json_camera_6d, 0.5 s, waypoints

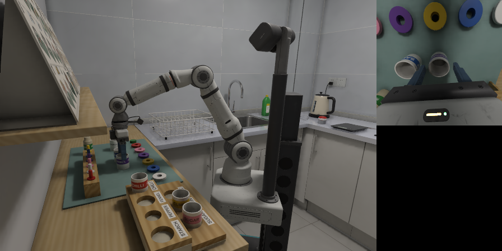R -294 128 973, 0 97 24, 44 22 -87, 70. Base. Camera 435, 0 -97 -24
{"arm": {"position": [-0.294, 0.128, 0.973], "rotation": [0.900, -0.101, 0.425, 0.437, 0.217, -0.873], "gripper": 0.070}, "base": [0.000, 0.000, 0.000]}

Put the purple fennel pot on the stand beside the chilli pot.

{"arm": {"position": [-0.294, 0.144, 0.977], "rotation": [0.896, -0.103, 0.432, 0.444, 0.221, -0.868], "gripper": 0.043}, "base": [0.001, 0.000, 0.000]}
